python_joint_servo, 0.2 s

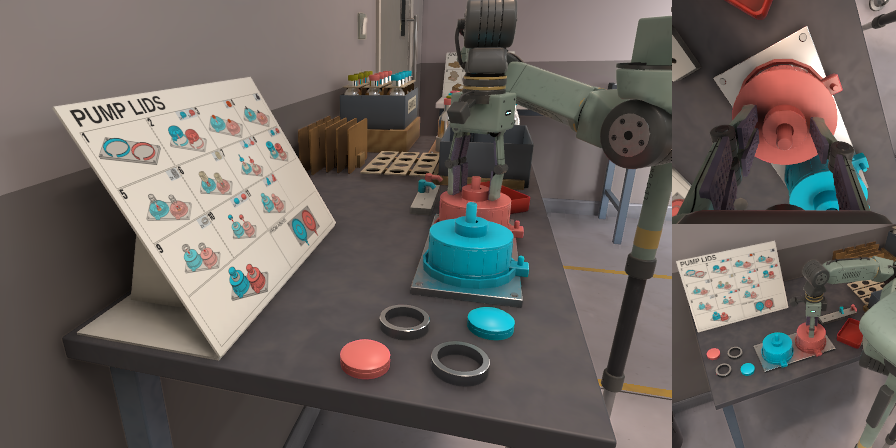R joints 64 100 -61 136 118 -102 -149, 511 34 93, 0 0 -100, -74 67 0, 53. Torso joints 571. Base. Camera 712 797 315, 4 -94 -35, -100 -3 -2
arm.servo_j([1.110, 1.746, -1.062, 2.382, 2.066, -1.777, -2.606])
arm.gripper.move(0.053)
torso.move(0.571)
base.move(0.000, 0.000, 0.000)

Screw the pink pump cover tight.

arm.servo_j([1.105, 1.736, -1.061, 2.383, 2.061, -1.784, -2.636])
